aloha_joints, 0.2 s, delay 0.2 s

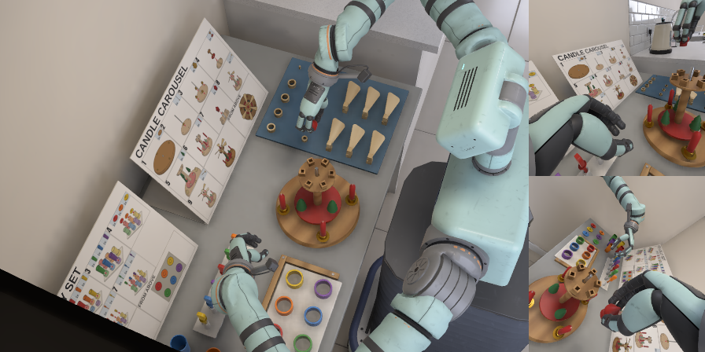R joints 79 67 -61 124 113 -67 21, 396 -87 1082, 0 -1 -100, 31 95 -1, 16, tips 13 26 104, 17 54 105, 3 55 105. L joints 35 73 -36 110 125 -57 21, 424 198 991, -34 -51 -79, -84 55 1, 16, tips 13 -25 105, 18 -54 105, 3 -53 105. Torso joints 288. Base. Camera 105 699 2453, 23 -41 -89, -93 -35 -8
[0.614, 1.265, -0.624, 1.917, 2.180, -0.994, 0.368, 0.20, 0.013, -0.025, 0.105, 0.018, -0.054, 0.105, 0.003, -0.053, 0.105, 1.381, 1.168, -1.059, 2.164, 1.965, -1.172, 0.369, 0.19, 0.013, 0.026, 0.104, 0.017, 0.054, 0.105, 0.003, 0.055, 0.105, 0.288, 0.000, 0.000, 0.000]

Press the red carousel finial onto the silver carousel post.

[0.614, 1.266, -0.623, 1.919, 2.178, -0.993, 0.370, 0.21, 0.013, -0.025, 0.105, 0.018, -0.053, 0.106, 0.003, -0.053, 0.105, 1.419, 0.920, -1.093, 2.110, 1.980, -1.196, 0.254, 0.01, 0.014, 0.040, 0.100, 0.017, 0.045, 0.103, 0.003, 0.050, 0.104, 0.288, 0.000, 0.000, 0.000]
